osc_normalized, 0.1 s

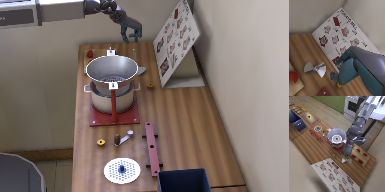R 783 76 177, 0 -1 -100, 97 23 0, 10, tips 15 27 122, 15 68 123, 7 36 87, -8 31 78, -18 33 70. Base. Camera 461 -1678 1142, 17 80 -58, 98 -21 0

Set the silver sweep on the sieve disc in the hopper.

[0.022, 0.063, -0.071, 0.002, 0.003, 0.002, 0.77, 0.000, 0.000, 0.000, 0.000, 0.000, 0.000, 0.000, 0.000, 0.000, 0.000, 0.000, 0.000, 0.000, 0.000, 0.000, 0.000, 0.000, 0.000]
